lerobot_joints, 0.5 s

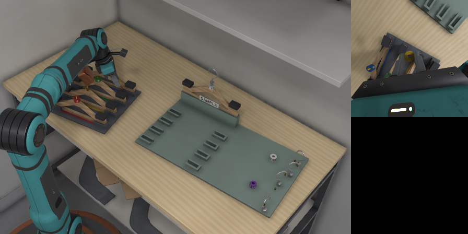R joints -14 -10 111 -18 71 -112, 582 58 166, 22 -25 -94, -76 -65 0, 24. Camera -612 -798 1376, 65 32 -69, 46 -89 3
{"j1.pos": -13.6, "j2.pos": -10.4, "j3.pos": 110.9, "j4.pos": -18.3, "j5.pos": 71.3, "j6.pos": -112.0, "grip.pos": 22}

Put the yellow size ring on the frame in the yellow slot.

{"j1.pos": -28.0, "j2.pos": -9.9, "j3.pos": 110.4, "j4.pos": -19.2, "j5.pos": 75.6, "j6.pos": -100.0, "grip.pos": 0}
